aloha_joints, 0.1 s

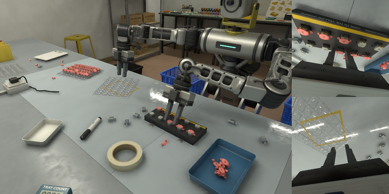R joints 97 73 -84 102 -90 92 -151, 447 -378 110, 18 0 -98, 0 100 0, 31. L joints 75 10 -73 87 51 -95 69, 527 -8 45, 42 0 -91, 0 100 0, 31. Torso joints 240. Base. Camera 1046 352 486, -64 -60 -48, -68 73 -2
[1.317, 0.180, -1.279, 1.520, 0.884, -1.650, 1.213, 0.28, 1.687, 1.274, -1.474, 1.782, -1.579, 1.612, -2.633, 0.28, 0.240, 0.000, 0.000, 0.000]

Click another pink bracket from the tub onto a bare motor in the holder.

[1.330, 0.181, -1.282, 1.521, 0.897, -1.652, 1.215, 0.28, 1.686, 1.274, -1.475, 1.783, -1.580, 1.611, -2.633, 0.28, 0.241, 0.000, 0.000, 0.000]
